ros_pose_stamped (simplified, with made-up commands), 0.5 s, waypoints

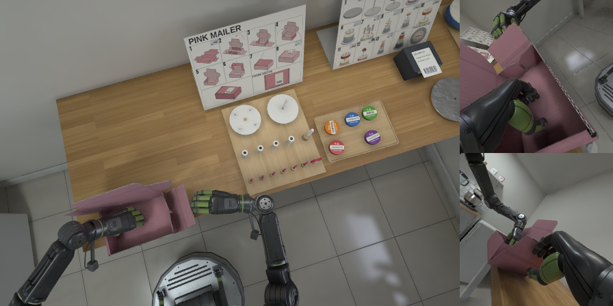R 446 -241 89, 29 78 -55, 19 52 83, 31, tips 15 24 125, 21 70 125, 4 70 125, -13 71 122, -28 73 109. L 478 10 18, 1 2 -100, 1 100 2, 45, tips 15 -17 124, 21 -77 125, 4 -77 125, -13 -77 121, -27 -79 109. Base. Camera 381 -335 1050, 21 -8 -97, -35 -94 0
right_pose: {position: {x: 0.4460, y: -0.2412, z: 0.0885}, orientation: {x: 0.157, y: 0.867, z: 0.465, w: 0.084}}
right_gripper: {position: 0.0310}
right_thumb: {thumb_x: 0.0150, thumb_y: 0.0238, thumb_z: 0.1246}
right_index: {index_x: 0.0211, index_y: 0.0697, index_z: 0.1253}
right_middle: {middle_x: 0.0042, middle_y: 0.0697, middle_z: 0.1249}
right_ring: {ring_x: -0.0127, ring_y: 0.0708, ring_z: 0.1216}
right_little: {little_x: -0.0279, little_y: 0.0726, little_z: 0.1091}
left_pose: {position: {x: 0.4776, y: 0.0105, z: 0.0180}, orientation: {x: 0.003, y: 1.000, z: 0.012, w: 0.004}}
left_gripper: {position: 0.0453}
left_thumb: {thumb_x: 0.0147, thumb_y: -0.0167, thumb_z: 0.1242}
left_index: {index_x: 0.0211, index_y: -0.0768, index_z: 0.1251}
left_middle: {middle_x: 0.0039, middle_y: -0.0772, middle_z: 0.1252}
left_ring: {ring_x: -0.0130, ring_y: -0.0774, ring_z: 0.1214}
left_little: {little_x: -0.0273, little_y: -0.0793, little_z: 0.1090}
base: {forward: 0.0000, left: 0.0000, turn_left: 0.000}

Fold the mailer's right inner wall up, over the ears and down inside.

right_pose: {position: {x: 0.4556, y: -0.1935, z: 0.1085}, orientation: {x: 0.110, y: 0.860, z: 0.493, w: 0.064}}
right_gripper: {position: 0.0481}
right_thumb: {thumb_x: 0.0149, thumb_y: 0.0151, thumb_z: 0.1246}
right_index: {index_x: 0.0211, index_y: 0.0787, index_z: 0.1253}
right_middle: {middle_x: 0.0042, middle_y: 0.0806, middle_z: 0.1249}
right_ring: {ring_x: -0.0127, ring_y: 0.0794, ring_z: 0.1216}
right_little: {little_x: -0.0270, little_y: 0.0814, little_z: 0.1091}
left_pose: {position: {x: 0.4761, y: 0.0134, z: 0.0075}, orientation: {x: 0.003, y: 1.000, z: 0.026, w: 0.002}}
left_gripper: {position: 0.0481}
left_thumb: {thumb_x: 0.0148, thumb_y: -0.0168, thumb_z: 0.1242}
left_index: {index_x: 0.0210, index_y: -0.0824, index_z: 0.1258}
left_middle: {middle_x: 0.0035, middle_y: -0.0766, middle_z: 0.1249}
left_ring: {ring_x: -0.0130, ring_y: -0.0776, ring_z: 0.1214}
left_little: {little_x: -0.0273, little_y: -0.0794, little_z: 0.1090}
